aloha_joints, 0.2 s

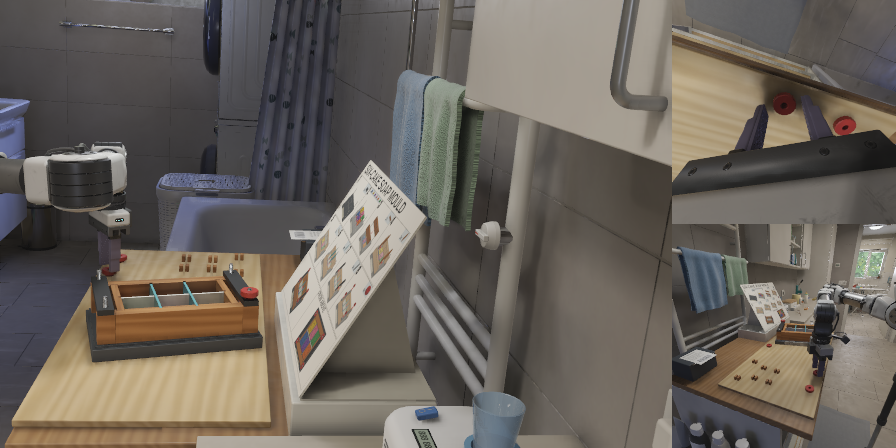R joints 43 96 -90 141 -87 85 68, 512 144 41, 0 0 -100, -51 86 0, 44. Torso joints 616. Camera 760 -1424 552, 14 96 -25, 99 -13 7
[0.744, 1.670, -1.578, 2.461, -1.518, 1.489, 1.183, 0.40, 0.616]

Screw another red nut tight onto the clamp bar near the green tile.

[0.741, 1.657, -1.618, 2.461, -1.558, 1.472, 1.187, 0.40, 0.616]
